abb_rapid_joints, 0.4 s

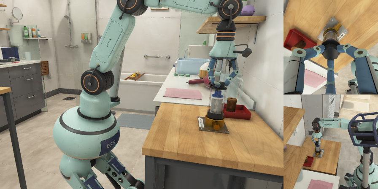R joints -10 12 80 -2 77 165, 482 84 174, 0 1 -100, -90 -43 0, 32, tips 0 -24 146, 20 12 146, -22 12 145. Torso joints 150. Base. Camera 564 -656 319, -47 84 -28, 87 49 2
MoveAbsJ [-10.3,11.7,80.1,-1.7,76.9,164.8], vmax, fine, tool0;
g_MoveTo 32.4;
Set_thumb [0.0,-23.7,145.7];
Set_index [20.4,12.2,145.6];
Set_middle [-21.8,12.4,145.4];
Set_torso [150.3];
Set_base [0.0,0.0,0.0];

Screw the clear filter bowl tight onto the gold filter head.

MoveAbsJ [-10.7,11.6,80.3,-2.3,77.0,161.6], vmax, fine, tool0;
g_MoveTo 39.8;
Set_thumb [0.0,-28.3,146.1];
Set_index [24.5,14.8,145.8];
Set_middle [-25.6,15.0,145.6];
Set_base [-0.1,0.0,0.0];
